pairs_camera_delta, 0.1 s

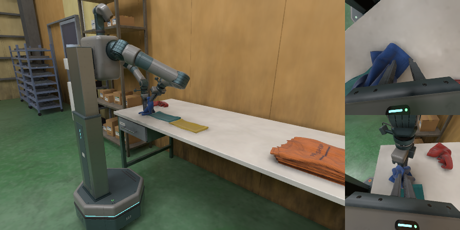R -189 -136 1830, -49 53 70, 80 -6 60, 9. L -263 -46 1951, 0 95 30, -35 -28 89, 44. Base. Camera 1356, -1 -96 -30

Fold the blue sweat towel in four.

R: position x=+0 y=+0 z=+0 rotation rx=+0.0 ry=-0.2 rz=+0.1 grip=-4 | L: position x=+0 y=+6 z=+1 | base forward=+0 left=+0 turn_left=+0.0
